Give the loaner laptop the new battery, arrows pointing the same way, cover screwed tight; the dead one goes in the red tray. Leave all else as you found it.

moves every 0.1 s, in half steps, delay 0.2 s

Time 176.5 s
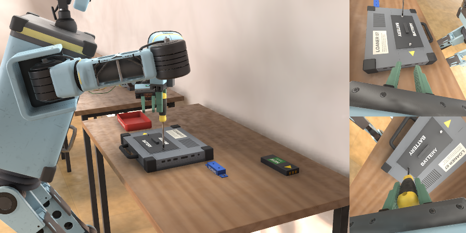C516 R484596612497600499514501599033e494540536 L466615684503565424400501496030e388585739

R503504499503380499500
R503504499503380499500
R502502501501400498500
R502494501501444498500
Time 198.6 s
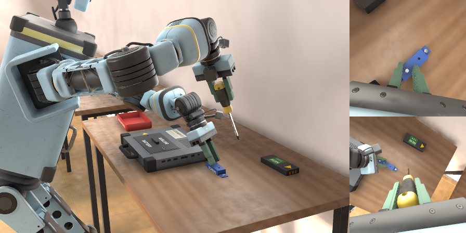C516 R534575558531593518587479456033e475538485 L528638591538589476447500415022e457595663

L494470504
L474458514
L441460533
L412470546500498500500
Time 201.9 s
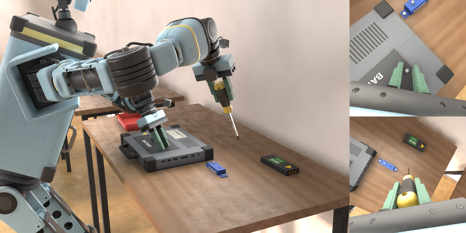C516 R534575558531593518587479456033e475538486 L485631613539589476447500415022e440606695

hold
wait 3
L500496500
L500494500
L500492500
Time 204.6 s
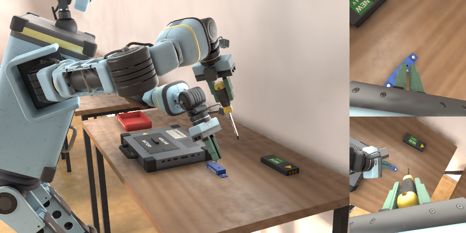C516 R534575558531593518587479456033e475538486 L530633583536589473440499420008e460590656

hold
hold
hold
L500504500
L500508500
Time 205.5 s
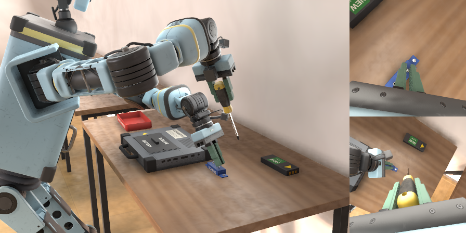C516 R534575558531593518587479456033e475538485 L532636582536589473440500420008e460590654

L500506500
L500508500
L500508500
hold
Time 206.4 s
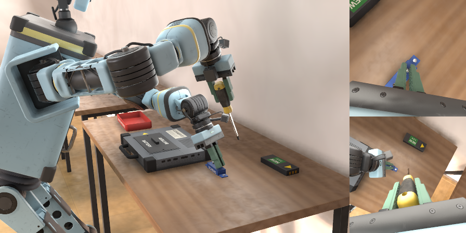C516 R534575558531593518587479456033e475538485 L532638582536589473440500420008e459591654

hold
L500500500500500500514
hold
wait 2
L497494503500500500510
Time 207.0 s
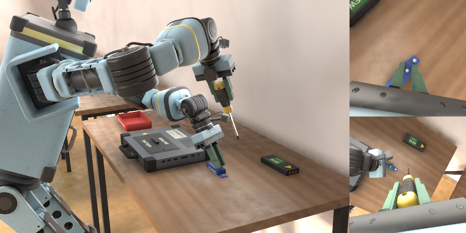C516 R534575558531593518587479456033e475538485 L532638582536589473440500420022e459591654

L493476506500502500500
L485460518501504498500
L462458544502510494500
L442464570504516495500
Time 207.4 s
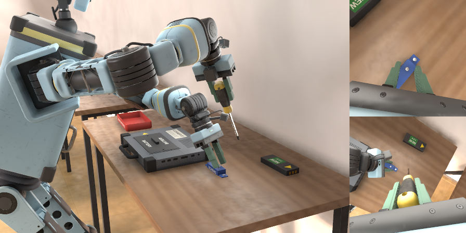C516 R534575558531593518587479456033e475538485 L531636583536589472439500420032e460591655

L428474584504518495500
L420482590502520494500
L415490590501520498500
L415492590498520499500
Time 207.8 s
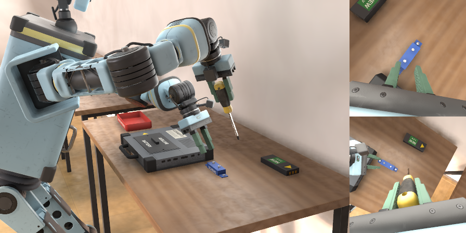C516 R534575558531593518587479456033e475538485 L518627598537588470431505428032e455595681

L411492589497522501500
L408492587497524501500
L405490582497524503500
L406492576496524505500
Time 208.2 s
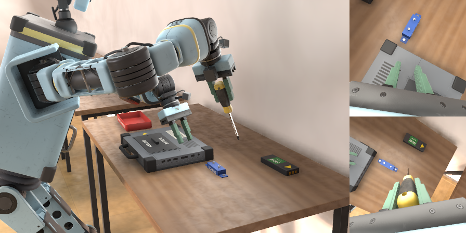C516 R534575558531593518587479456033e475538485 L502625615534587465422506438032e446596700

L412494565498524506500
L425496553498522506500
L447506534499516504500
L468512516499510502500
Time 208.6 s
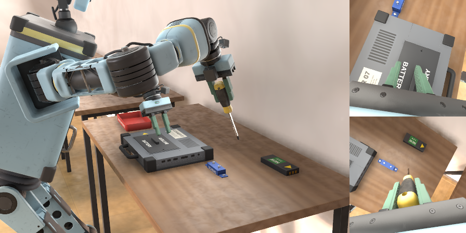C516 R534575558531593518587479456033e475538485 L482623632526587458412503452032e430594720

L485510505499506502500
hold
L500500500
hold
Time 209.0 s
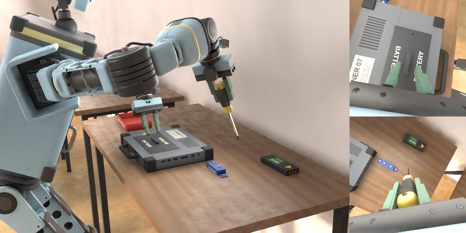C516 R534575558531593518587479456033e475538485 L474625636520587455408501460032e423592726

L501502498
L505514493
L506526489
L505528487
L504524489501500498500
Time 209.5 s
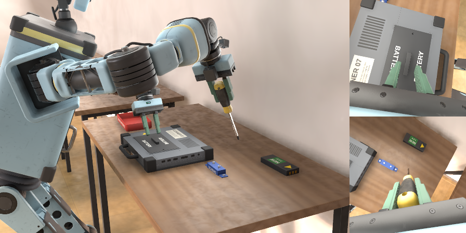C516 R534575558531593518587479456033e475538486 L474626636520587455408501460032e423593725

L503514493
hold
hold
L500500500500500500468
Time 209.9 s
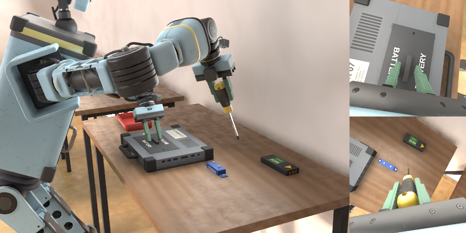C516 R534575558531593518587479456033e475538486 L475631633521587455408502461032e424596723

hold
hold
hold
hold
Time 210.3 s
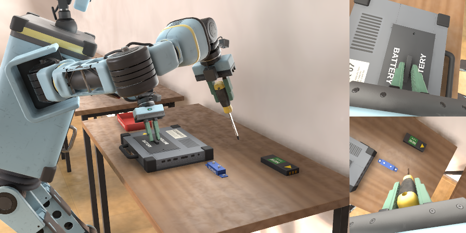C516 R534575558531593518587479456033e475538486 L475631633521587455408502461012e424596723

hold
L507480505
L518464509
L552470521
L584488533
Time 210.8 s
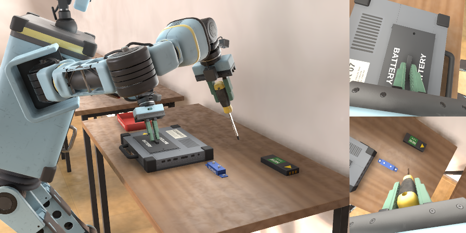C516 R534575558531593518587479456033e475538485 L476629634521587455408501461011e424595723

L602496542
L598502541
L574512532
L545522521
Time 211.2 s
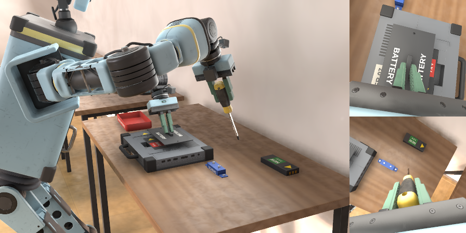C516 R534575558531593518587479456033e475538485 L491625640520587455408501461011e430591722

L522524510
L506522502
hold
hold
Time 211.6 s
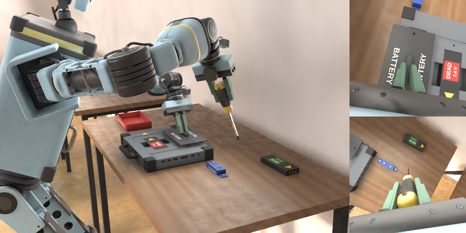C516 R534575558531593518587479456033e475538486 L503629645520587455408501461011e433591719

L500500500
hold
L500500500500500500521
hold
hold
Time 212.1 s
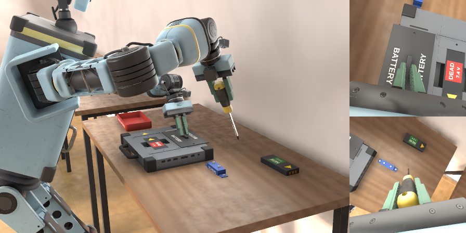C516 R534575558531593518587479456033e475538485 L503630645520587455408501461012e432592719

hold
L500498500
L500482500
L494466498502500501534
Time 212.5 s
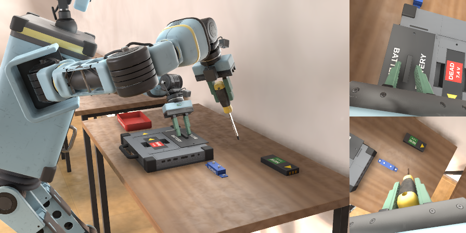C516 R534575558531593518587479456033e475538485 L503630645520587455408501461032e432592719

L471470487507500505500
L441484474512498507500
L416498467520500510500
L407506463524500511500
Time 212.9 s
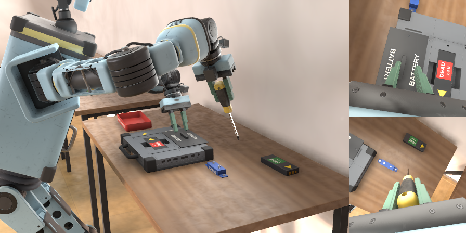C516 R534575558531593518587479456033e475538486 L498625643519589458408501460032e434590720

L415508464518500509500
L430508470511500504500
L454514481506502502500
L476518489
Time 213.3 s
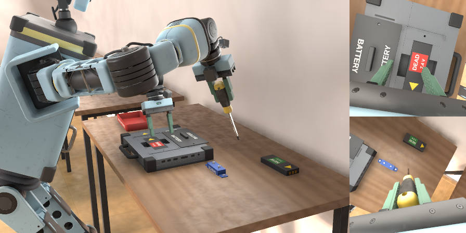C516 R534575558531593518587479456033e475538486 L480626636513595471408501460066e436590717

L491514497
L498506499
hold
hold
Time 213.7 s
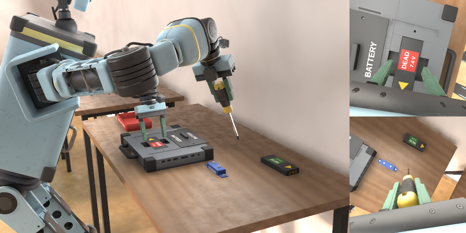C516 R534575558531593518587479456033e475538486 L475629633513595473408501461066e435593716

L500514500
L500530500497500501500
L500534500
L500528500
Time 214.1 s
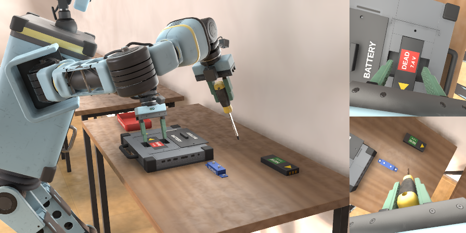C516 R534575558531593518587479456033e475538486 L475631633513595473408501461066e435593716

L499516497
hold
L500500500
L500500500500500500460
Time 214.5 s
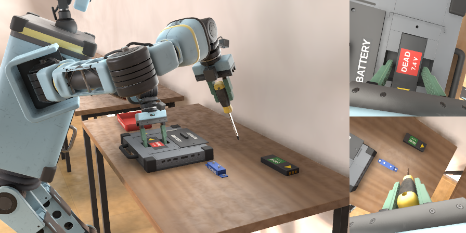C516 R534575558531593518587479456033e475538486 L475636633512595472408500461066e432596716

L500500500500500500460
L500500500500500500460
L500500500500500500460
L500500500500500500490
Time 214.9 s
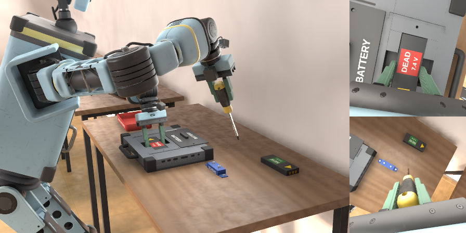C516 R534575558531593518587479456033e475538485 L475636633512595472408500461052e432596716

L500500500500500500490
L500500500500500500490
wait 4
L500482500e507486505
L501466498500498500500
L503456491500490500500
L508456479499480502500
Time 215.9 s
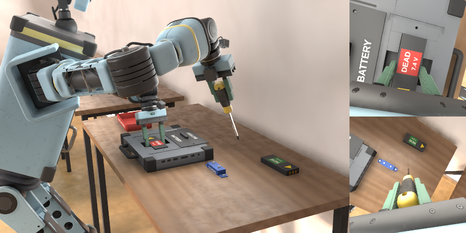C516 R534575558531593518587479456033e475538485 L475633633513595472408500460052e434594716

L520460469498460499500
L528472470500444500500
L532480484500436500500
L532486501500434500500
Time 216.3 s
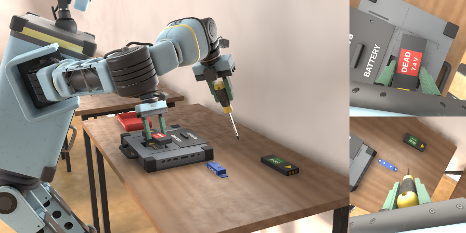C516 R534575558531593518587479456033e475538485 L479625628519595476422500437052e440594710

L531492520500434500500
L529494536500434500500
L528496551500434500500
L524498562500434500500e496482522
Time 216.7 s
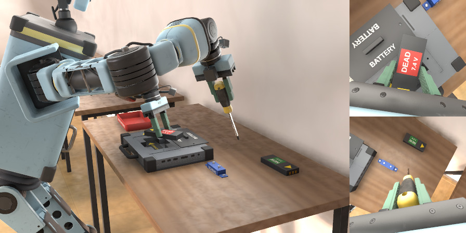C516 R534575558531593518587479456033e475538486 L485623630528595487457500410052e442595706

L517500575500432500500e496464539
L512500583500432500500e488464544
L504502591500434500500e479468545
L500502598500434500500e471470549
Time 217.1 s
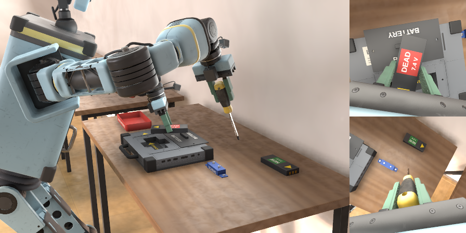C516 R534575558531593518587479456033e475538485 L489623645531595502506500400052e441592710

L492502606502434501500e462476550
L484502611502434501500e456468554
L474504614500434500500e447470555
L467502616500434500500e438480552
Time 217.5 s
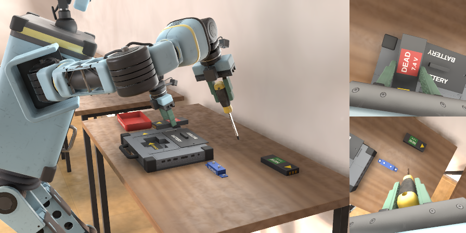C516 R534575558531593518587479456033e475538485 L489623667527595517554500416052e435586721

L458502617500436500500e431482547
L452502612500438500500e426478545
L442502609502440501500e423474542
L436502604501442503500e419470540
